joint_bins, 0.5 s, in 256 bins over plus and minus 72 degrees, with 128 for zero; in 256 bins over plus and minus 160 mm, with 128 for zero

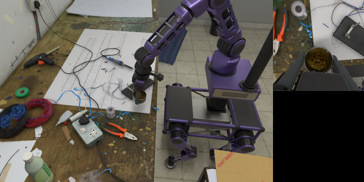R joints -35 31 0 99 -4 46 47, 458 283 108, 8 -1 -100, -17 -99 0, 67. Torso joints 82. Camera 379 970 860, 9 -69 -72, -99 -13 0

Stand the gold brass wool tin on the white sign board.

132 134 123 140 130 110 133 178 128
